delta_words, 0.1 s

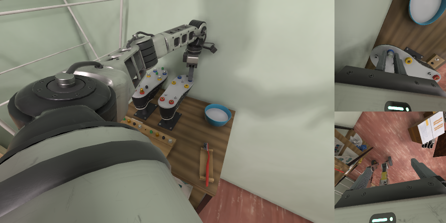R 431 268 -131, 0 100 0, 53 0 -85, 110. L 118 353 619, 0 100 0, -21 0 -98, 20. Base. Head 58 44. Camera 531, 0 69 72, 100 0 0

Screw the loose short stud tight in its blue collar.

L right 0 ccw 1 B500500500
